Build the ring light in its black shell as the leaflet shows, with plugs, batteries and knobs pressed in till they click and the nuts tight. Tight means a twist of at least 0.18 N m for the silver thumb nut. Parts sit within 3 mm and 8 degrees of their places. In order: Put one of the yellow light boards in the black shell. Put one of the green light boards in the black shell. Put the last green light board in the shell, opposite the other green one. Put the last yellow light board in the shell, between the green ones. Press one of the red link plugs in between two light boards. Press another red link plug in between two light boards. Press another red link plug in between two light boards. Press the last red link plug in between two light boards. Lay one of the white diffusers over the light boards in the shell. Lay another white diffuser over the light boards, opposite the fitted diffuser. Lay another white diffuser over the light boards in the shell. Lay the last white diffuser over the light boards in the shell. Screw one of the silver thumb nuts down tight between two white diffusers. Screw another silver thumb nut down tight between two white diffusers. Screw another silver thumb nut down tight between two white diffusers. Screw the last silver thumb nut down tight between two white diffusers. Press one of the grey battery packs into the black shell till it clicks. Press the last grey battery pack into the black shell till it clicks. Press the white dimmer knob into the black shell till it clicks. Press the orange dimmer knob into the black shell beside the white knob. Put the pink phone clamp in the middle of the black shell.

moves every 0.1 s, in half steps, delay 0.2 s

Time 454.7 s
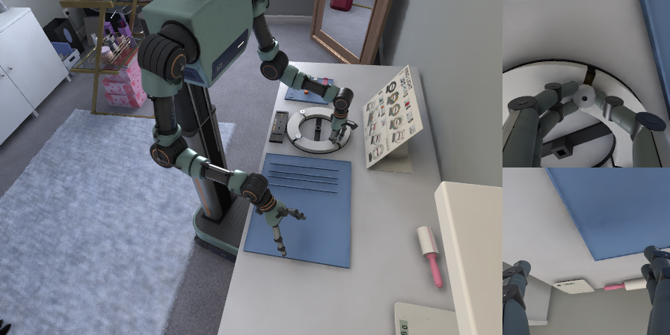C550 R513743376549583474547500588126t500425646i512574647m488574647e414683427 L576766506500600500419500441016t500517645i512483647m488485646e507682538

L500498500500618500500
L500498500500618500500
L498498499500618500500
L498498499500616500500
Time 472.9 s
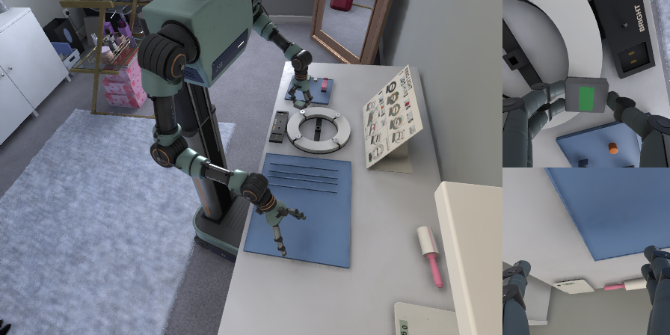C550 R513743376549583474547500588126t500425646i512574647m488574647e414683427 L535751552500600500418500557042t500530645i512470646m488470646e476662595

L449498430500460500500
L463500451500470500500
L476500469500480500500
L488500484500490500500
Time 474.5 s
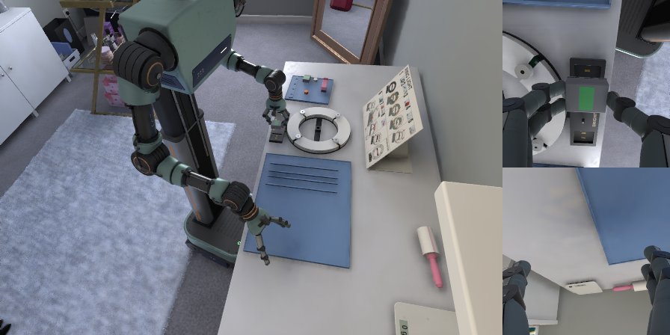C550 R496743368549583474547499588126t500425646i512574647m488574647e400683420 L505750523501600501403501522042t500530645i512470646m488470646e442672565

hold
hold
hold
hold
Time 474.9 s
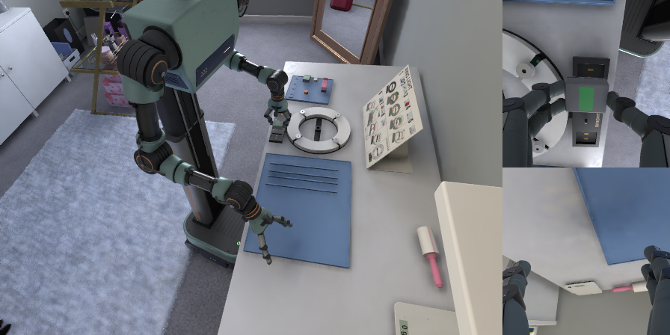C550 R499743370548584474547501588126t500425646i512574647m488574647e400683420 L509751525500600500403500523042t500530645i512470646m488470646e443672565

hold
hold
hold
L495508502
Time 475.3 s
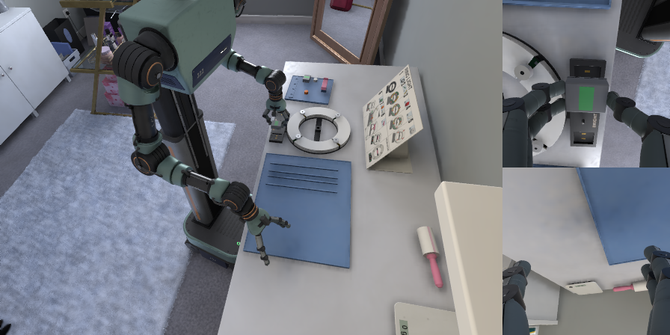C550 R499743369548583474547500588126t500425646i512574647m488574647e400683420 L508751524500600500403500523042t500530645i512470646m488470646e443672565

L495522502
L496536503
L498546504
L498546504498500499500
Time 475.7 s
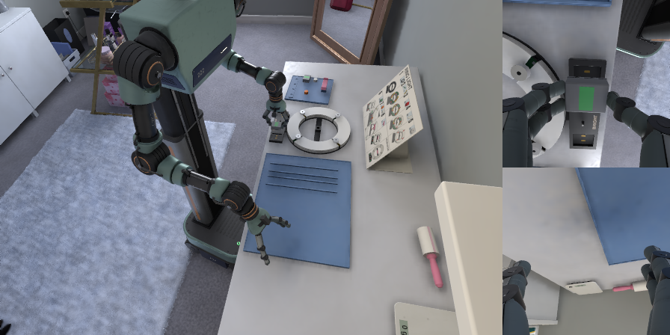C550 R498743369549583474547500588126t500425646i512574647m488574647e400683420 L508753524500600500403500523042t500530645i512470646m488470646e443672564

L497542501
L496530500
L498520499
hold
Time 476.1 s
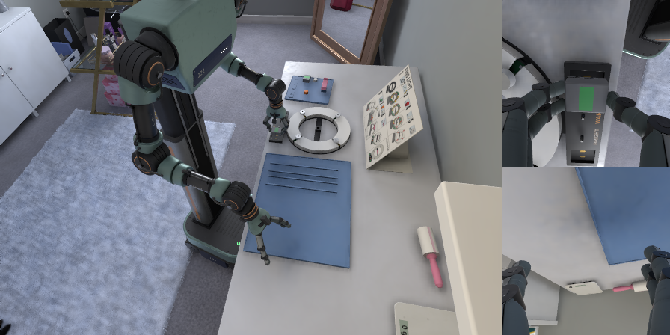C550 R499743369549583474547500588126t500425646i512574647m488574647e400683420 L507764525500600500403500523042t500530645i512470646m488470646e444674561

hold
L497498501
hold
hold
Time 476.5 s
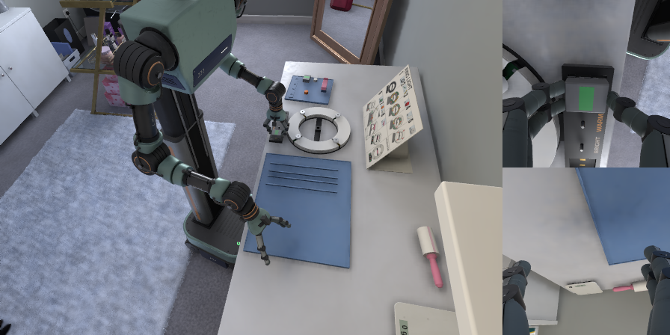C550 R499743369549583474547500588126t500425646i512574647m488574647e400683420 L508766525500600500403500523042t500530645i512470646m488470646e445675561

hold
L499498502
hold
L499500502
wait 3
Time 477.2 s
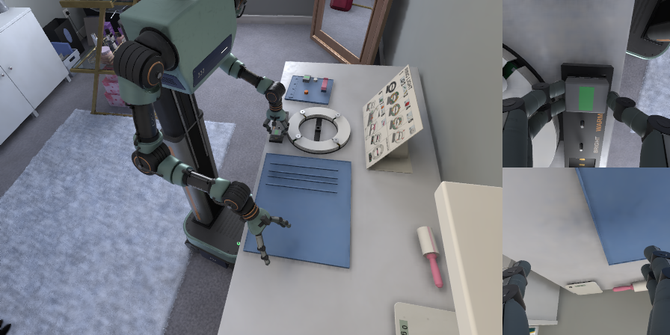C550 R499743369549583474547500588126t500425646i512574647m488574647e400683420 L507766525500600500403500523042t500530645i512470646m488470646e445675561

hold
L499500497
L499504497
L498506499
L497508501
L497510501
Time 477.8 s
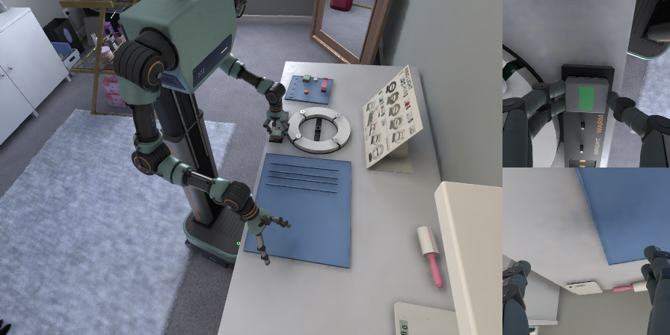C550 R499743369549583474547500588126t500425646i512574647m488574647e400683420 L508767525500600500403500523042t500530645i512470646m488470646e445675560

hold
L497502501
L500500500
L500494500
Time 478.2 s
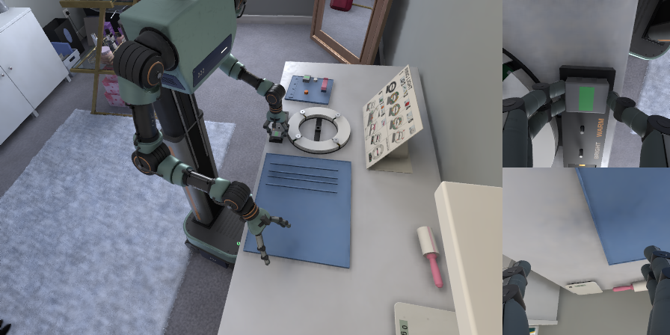C550 R499743369549583474547500588126t500425646i512574647m488574647e400683420 L507769525500600500403500523042t500530645i512471646m488471646e445675560

hold
hold
L497498501
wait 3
Lt500486497i500510498m500510498
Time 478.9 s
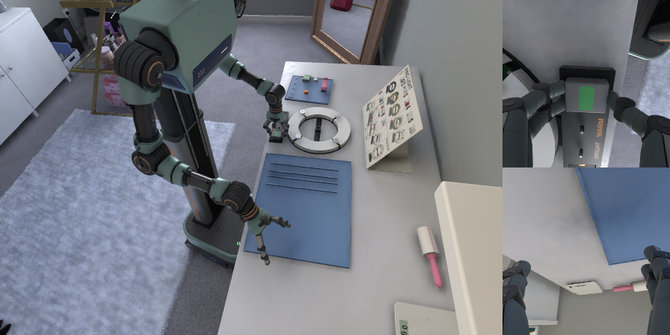C550 R499743369549583474547500588126t500425646i512574647m488574647e400683420 L507768525500600500403500523044t500531645i512470647m488470646e445675560

Lt500495499i500504499m500504499
L500496500t500501500i500499500m500499500
Lt500502500i500498500m500498500
Lt500503500i500497500m500497500
Lt500504500i500496500m500496500
L497498501t500505500i500495500m500495500
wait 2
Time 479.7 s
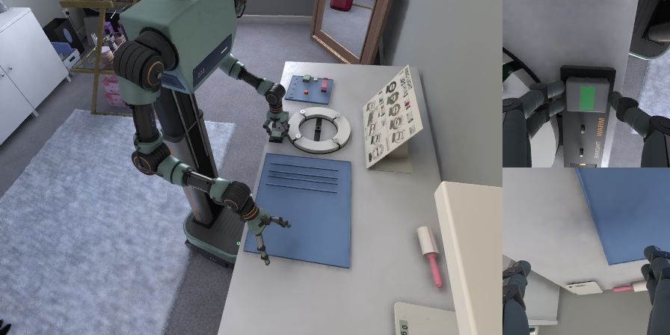C550 R499743369549583474547500588126t500425646i512574647m488574647e400683420 L508768524500600500403500523051t500535646i512467647m488467646e445675560

hold
Li500499500
hold
L497496501
L497488501
L499480502
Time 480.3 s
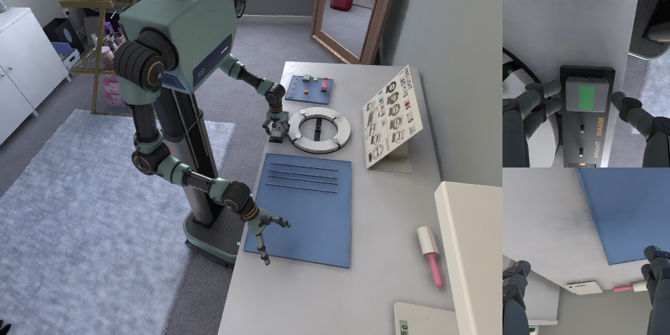C550 R499743369549583474547500588126t500425646i512574647m488574647e400683420 L507768525500600500403500523057t500538646i512464647m488464646e445675560

L503464506500498500500
L508450518500496500500
L525456550500488500500
L543474585500478500500
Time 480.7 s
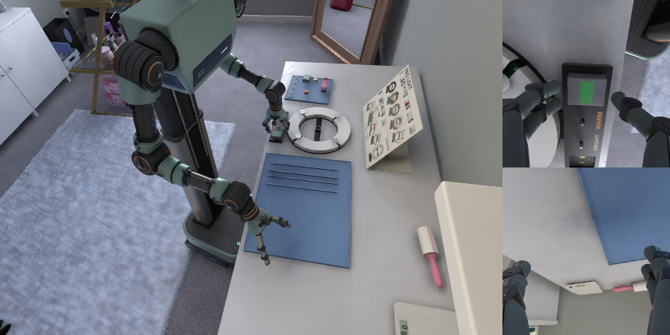C550 R499743369549583474547500588126t500425646i512574647m488574647e400683420 L508762525500600500402500522057t500538646i512463647m488464646e445673565

L557488606500470500500
L557498610499464502500
L558500611500456500500
L560498612500448500500
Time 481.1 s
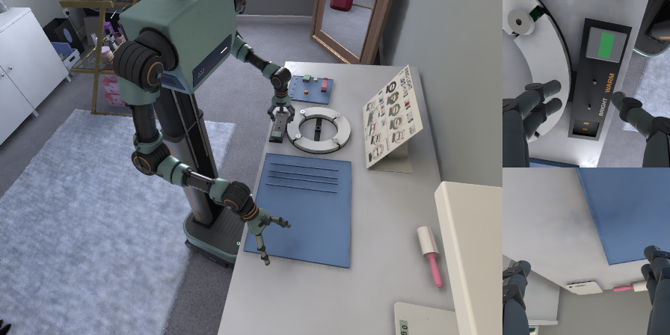C550 R499743369549583474547500588126t500425646i512574647m488574647e400683420 L518757544500600500400500504057t500538646i512463647m488464646e462662588

L560498612500440500500
L559498614500430500500
L558498611501420498500
L556498607501416498500
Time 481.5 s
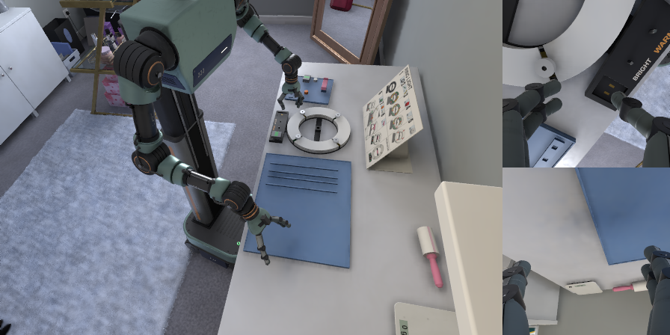C550 R499743369549583474547500588126t500425646i512574647m488574647e400683420 L531758568499600500407499463057t500538646i512463647m488464646e479648600

L549496595501420498500
L540496578501430498500
L528498554500448500500
L516498534500464500500
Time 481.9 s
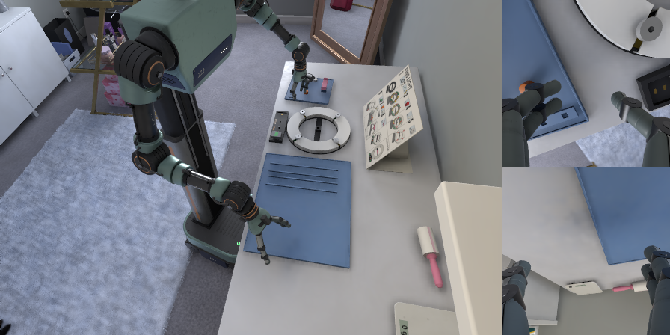C550 R499743369549583474547500588126t500425646i512574647m488574647e400683420 L542757588500600500439499421057t500538646i512463647m488464646e486644602

L506498514
L500498504503496499500
hold
L496498498500500500500
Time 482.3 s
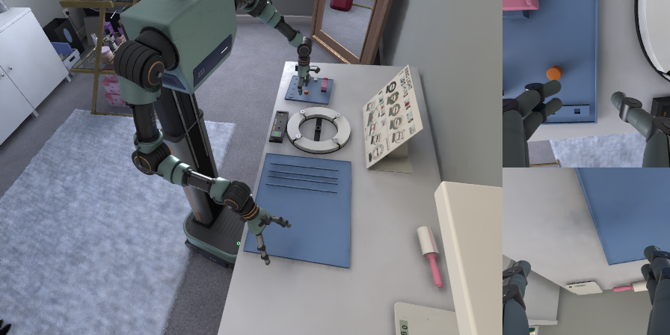C550 R499743369549583474547500588126t500425646i512574647m488574647e400683420 L546757596500600499463499407057t500538646i512463647m488464646e489644601

hold
hold
hold
hold
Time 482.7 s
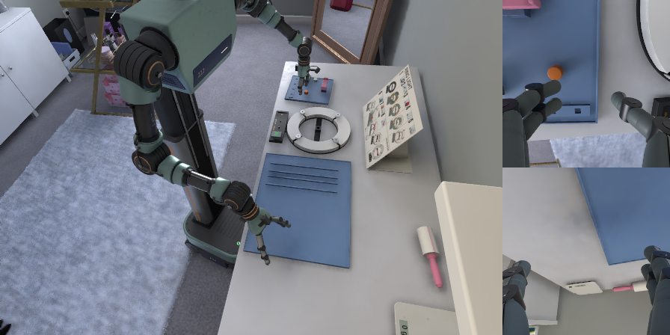C550 R499743369549583474547500588126t500425646i512574647m488574647e400683420 L546758596500600500464500407057t500538646i512463647m488464646e489644601

hold
L496496498
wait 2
L498498499
hold
B499504500
B496514500
B493528499
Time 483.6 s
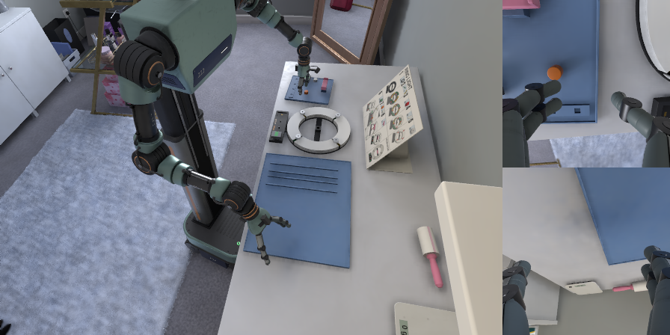C550 R499743369549583474547500588126t500425646i512574647m488574647e400683421 L546757596500600500464500407057t500538646i512463647m488464646e489644601

B490542499
B487552499
B486557500
B486556500
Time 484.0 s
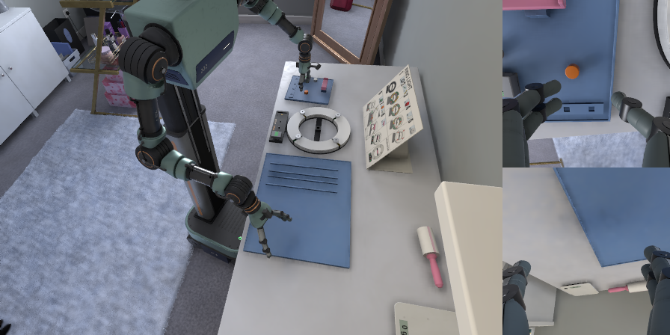C550 R501743381549583474547500588126t500425646i512574647m488574647e404683437 L549757609500600501463500407057t500538646i512463647m488464646e493644617

B487550499
B490541499
B493529500
B497513500
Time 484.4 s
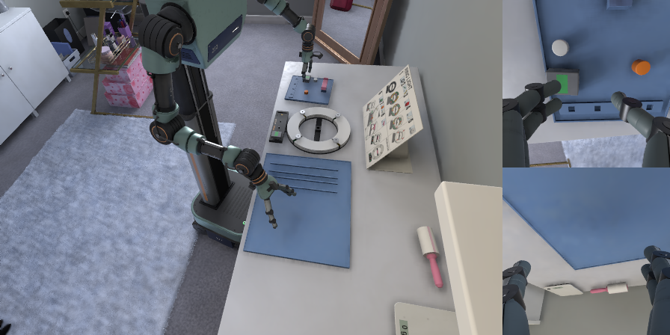C550 R508742406548583473548501588126t500425646i512574647m488574647e409683458 L556758633499600499463499407057t500538646i512463647m488464646e499644639

hold
hold
hold
hold
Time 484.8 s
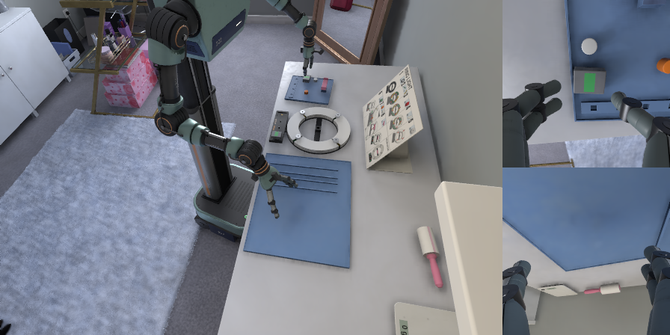C550 R509743411548583473548500588126t500425646i512574647m488574647e410683461 L557758638500600500463500407057t500538646i512463647m488464646e500644643

hold
hold
hold
hold
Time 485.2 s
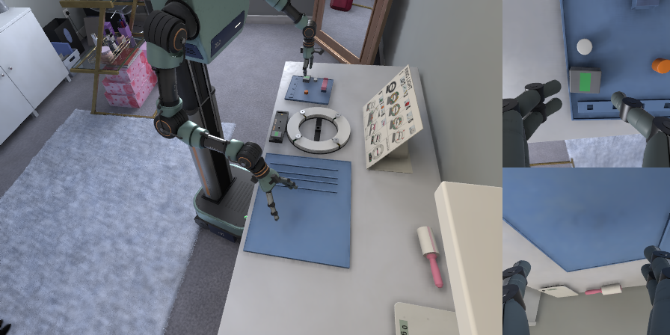C550 R509743410548583474548500588126t500425646i512574647m488574647e410683462 L557757637500600500463500407057t500538646i512463647m488464646e500644642

hold
L499506497
L499518497
L499528497501498498500
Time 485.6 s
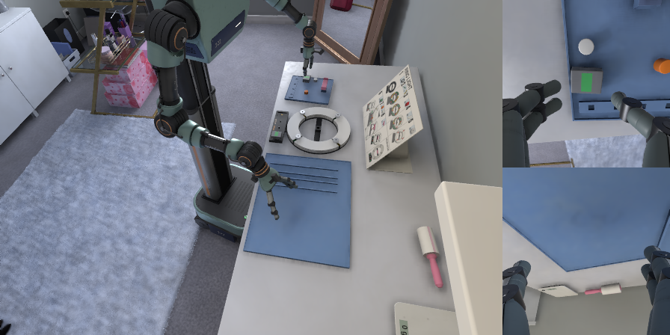C550 R509743410548583474548500588126t500425646i512574647m488574647e410683462 L557757637500600500463500407057t500538646i512463647m488464646e500645642

L499536497
L497536496
L497528496
L498520499
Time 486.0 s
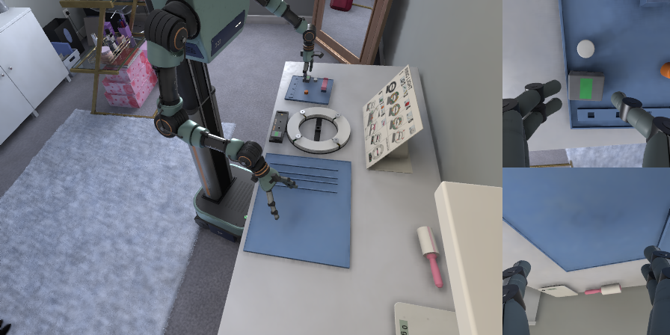C550 R509743411548583474548500588126t500425646i512574647m488574647e410683462 L557765637500600500464500407057t500538646i512463647m488464646e498653636

L497512501
L498504499
hold
hold
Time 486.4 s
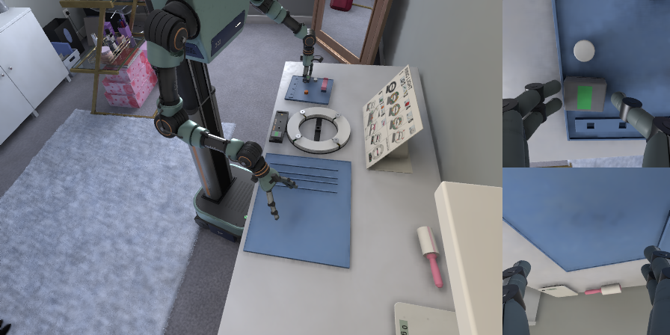C550 R509743410548583474548500588126t500425646i512574647m488574647e410683462 L557769636500600500464500407057t500538646i512463647m488464646e498657634

hold
L499498502
L498500504
L499500502499502502500
hold
L498498499500500500500
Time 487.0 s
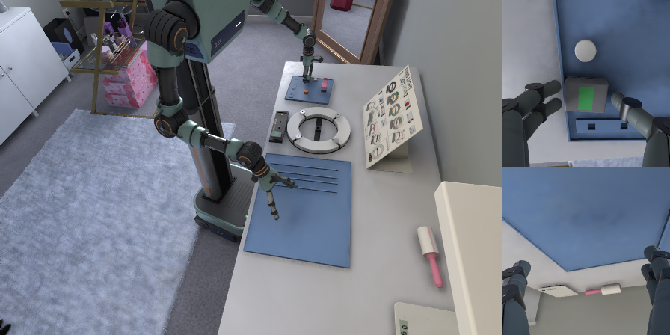C550 R509743410548583474548500588126t500425646i512574647m488574647e410683462 L557769637500600500464500407057t500538646i512463647m488464646e499657633

hold
Lt500496500i500504500m500504500
Lt500495500i500505500m500505500
Lt500495500i500505500m500505500
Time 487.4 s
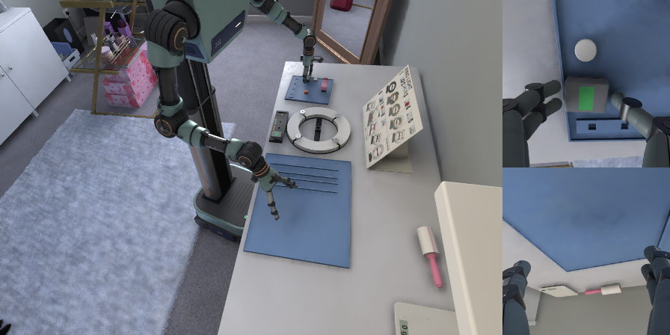C550 R509743410548583474548500588126t500425646i512574647m488574647e410683462 L557769637499600500463500407057t500538646i512463647m488464646e499657633

Lt500495500i500505500m500505500
Lt500495500i500505500m500505500
Lt500495500i500505500m500505500
Lt500497499i500502499m500502499
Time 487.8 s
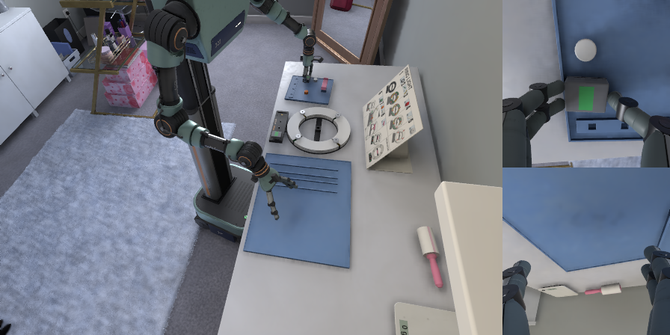C550 R509743410548583474548500588126t500425646i512574647m488574647e410683462 L557769637500600500463500407047t500533646i512468647m488469647e499657633

Lt500490497i500507498m500507498
Lt500483495i500512497m500512497
Lt500482495i500513497m500513497
Lt500482495i500514497m500514497
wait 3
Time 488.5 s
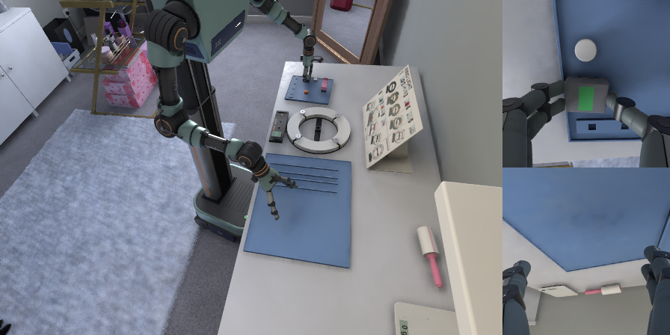C550 R509743410548583474548500588126t500425646i512574647m488574647e410683462 L557769637500600500463500407042t500530645i512470646m488470646e499657633

L498496499
L500488500
L498476499
L496458495501506498500
L488442484500516500500
L472450451500544500500
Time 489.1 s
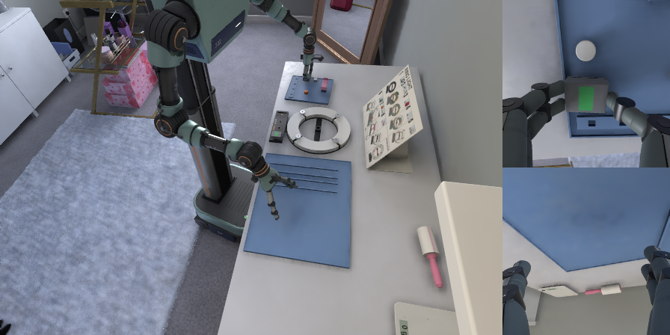C550 R509743410548583474548500588126t500425646i512574647m488574647e410683462 L557766637500600500463500407042t500530645i512470646m488470646e499655635

L453470418499574502500
L440486397499588502500
L434494387500590500500
L434496383500584500500
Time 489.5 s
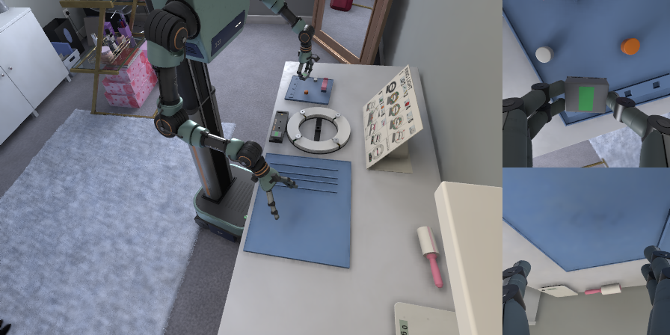C550 R509743410548583474548500588126t500425646i512574647m488574647e410683462 L549758621500600500424500436042t500530645i512470646m488470646e494645643

L436498384499574502500
L434498383499564502500
L435498385500554500500
L436498384500546500500
